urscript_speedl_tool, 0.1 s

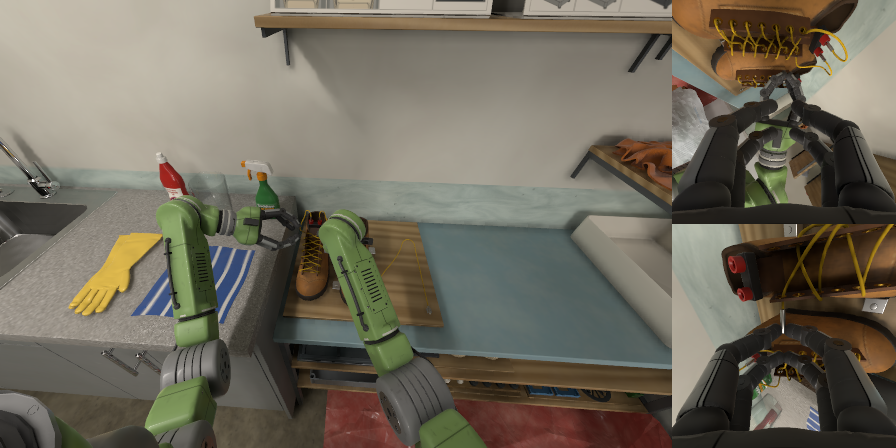R -1 545 539, -6 74 67, -12 66 -74, 1, tips 18 -9 146, 18 8 146, -18 6 146, -18 -6 146. L -112 467 486, 84 45 29, 1 -56 83, 14, tips 18 15 147, 18 -15 146, -18 -15 146, -18 15 146. Base. Camera 730, 0 67 74, 100 -1 0

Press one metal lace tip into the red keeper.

speedl(in_tool([-0.010, -0.010, -0.066, -0.23, -0.54, 0.37]), a=5) # right
rq_move(255) # right
set_thumb([0.000, 0.000, 0.000]) # right
set_index([0.000, 0.000, 0.000]) # right
set_middle([0.000, 0.000, 0.000]) # right
set_ring([0.000, 0.000, 0.000]) # right
speedl(in_tool([0.000, 0.000, 0.000, 0.00, 0.00, 0.00]), a=5) # left
rq_move(226) # left
set_thumb([0.000, 0.000, 0.000]) # left
set_index([0.000, 0.000, 0.000]) # left
set_middle([0.000, 0.000, 0.000]) # left
set_ring([0.000, 0.000, 0.000]) # left
set_base([0.000, 0.000, 0.00])
